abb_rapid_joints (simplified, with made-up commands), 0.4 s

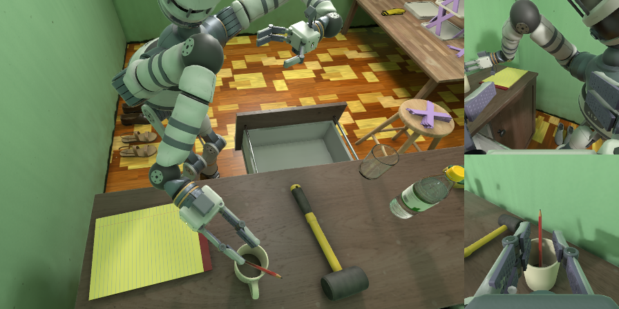R joints 154 -14 -50 120 152 -75 -129, 561 -392 136, 98 -5 -21, -5 -100 1, 32. L joints 156 56 54 108 19 -68 88, 325 69 255, -37 -93 -7, -93 37 5, 120. Torso joints 358. Camera 605 -507 650, -32 46 -83, 80 60 2
T_ROB_R: MoveAbsJ [153.9,-13.8,-49.5,120.5,151.9,-75.0,-129.2], v10, fine, tool0;
T_ROB_R: g_MoveTo 32.1;
T_ROB_L: MoveAbsJ [156.4,55.9,54.4,107.7,19.0,-67.9,87.5], v10, fine, tool0;
T_ROB_L: g_MoveTo 120.0;
Set_torso [358.3];

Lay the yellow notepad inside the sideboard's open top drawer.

T_ROB_R: MoveAbsJ [156.5,-8.8,-58.2,121.4,133.1,-83.6,-130.9], v150, fine, tool0;
T_ROB_R: g_MoveTo 45.2;
T_ROB_L: MoveAbsJ [156.4,55.9,54.4,107.8,19.0,-67.8,87.6], v10, fine, tool0;
